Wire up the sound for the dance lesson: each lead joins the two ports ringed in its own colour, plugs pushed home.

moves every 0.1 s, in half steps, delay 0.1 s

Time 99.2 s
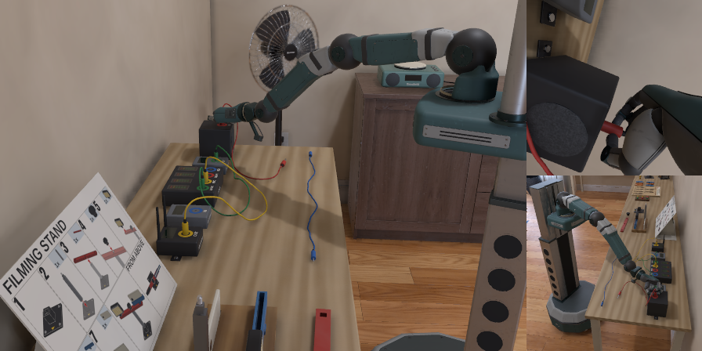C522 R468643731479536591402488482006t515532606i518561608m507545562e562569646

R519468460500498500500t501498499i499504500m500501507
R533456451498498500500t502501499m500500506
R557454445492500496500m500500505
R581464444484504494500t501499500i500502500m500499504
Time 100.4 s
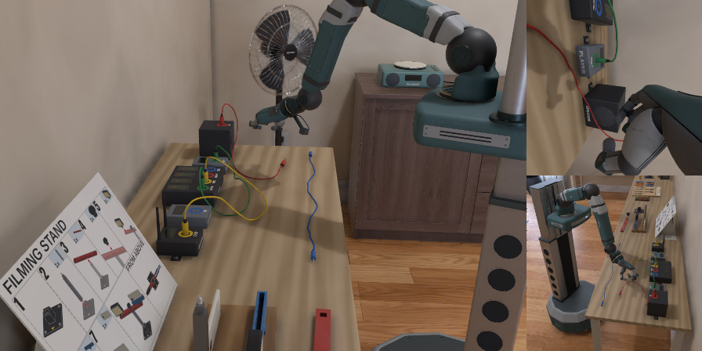C522 R510645703495568573400495497017t517525606i517569607m507543574e569527645

R548574483482510492500
R534558487492506496500
R518534494
hold
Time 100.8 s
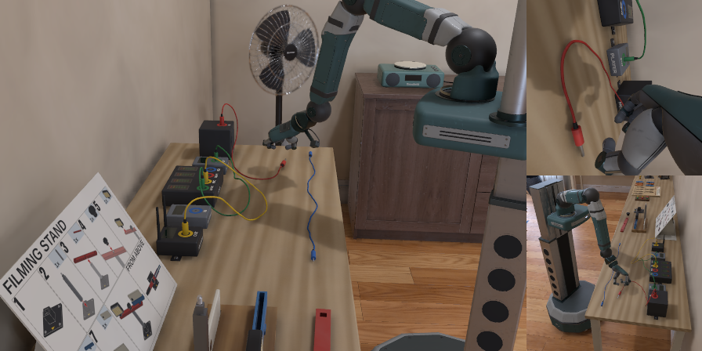C522 R520660699503577563400500505017t517525606i517569607m507543574e568533648

hold
hold
R500512504498502500500
R502526510
R504538514500502500500
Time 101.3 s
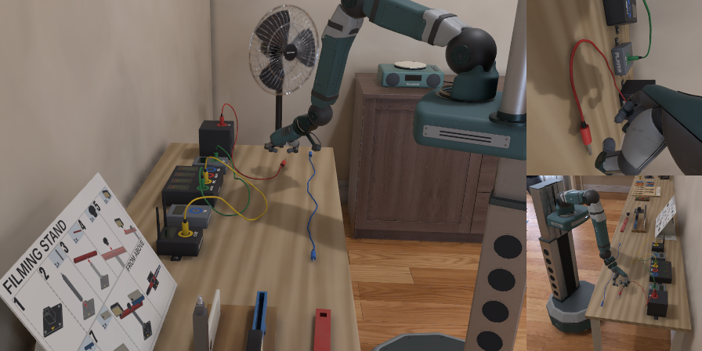C522 R521662699503578563400500506017t517525606i517569607m507543574e568535649

R502542514
R502542510500502500500
R502536508
R502526504
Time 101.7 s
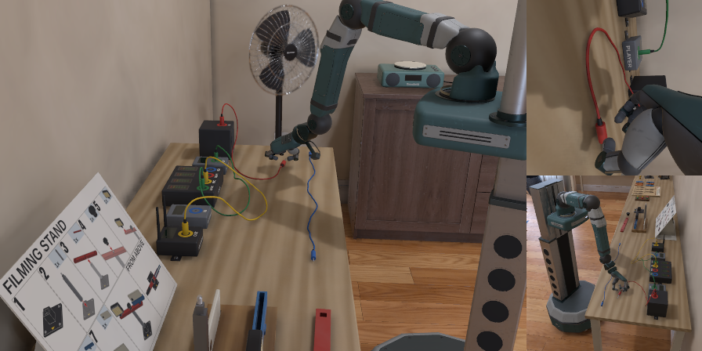C522 R522671702505578563400500507017t517525606i517569607m507543574e568543651

R500518500
R500510500
hold
R500502500
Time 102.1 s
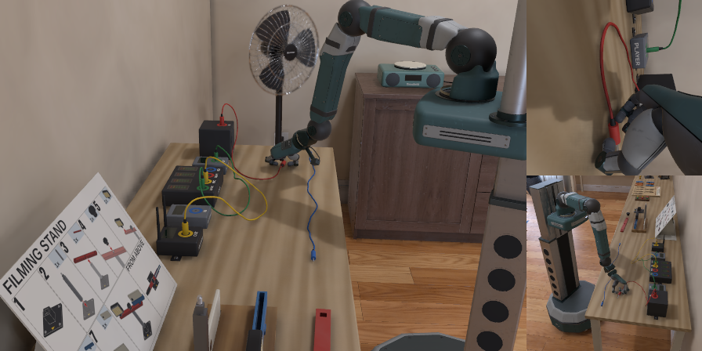C522 R522675702505578563400500507017t517525606i517569607m507543574e567547652

Rt500505501i500496501
hold
Rt501504500i501495500
Rt501502500i501495500
Ri501495500
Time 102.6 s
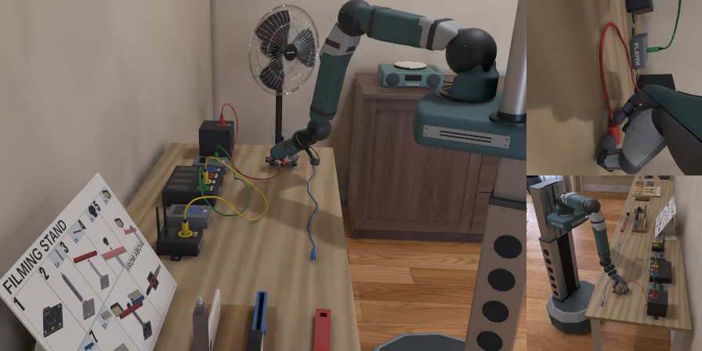C522 R522675702505578563400500507011t517529607i517566608m507543574e567547652

Rt500502500i500495500
Rt500502500i500495500
Rt500503500i500495500
Rt500503500i500495500
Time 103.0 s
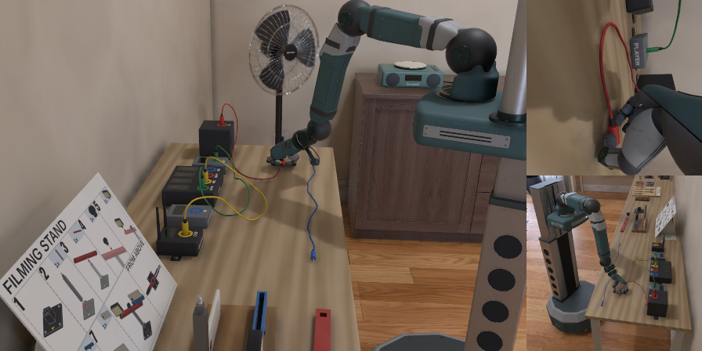C522 R522675702505578563400500507006t517531606i518561608m507543574e567547652

Rt500500499i500499500
Rt501502498i501498498m500500498
Rt501505497i501496497m500500497
Ri501495497m500500497
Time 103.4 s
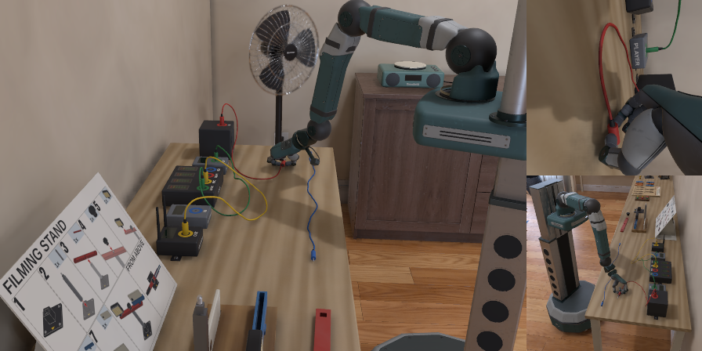C522 R522675702505578563400500507005t517532606i518559608m507543574e567547652

Rt501505498i501494498m500500497
Rm500500497
Rt501505498m500500497
Rm500500497
R500500500t501507497i501492497m500500497
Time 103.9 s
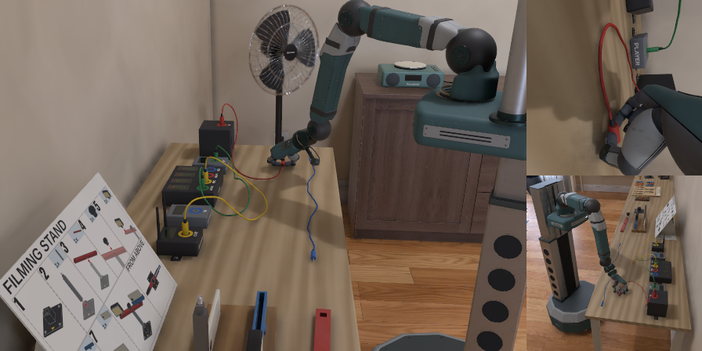C522 R522675702505578563400500507003t517533606i519559607m507544568e567547652

R500492500t502511494i502488494m500500497
R500478500t502513493i503487493m500500497
R498460498500502502500t501509495i502491495
R494450496496504504500t501505497i498495497m500501498
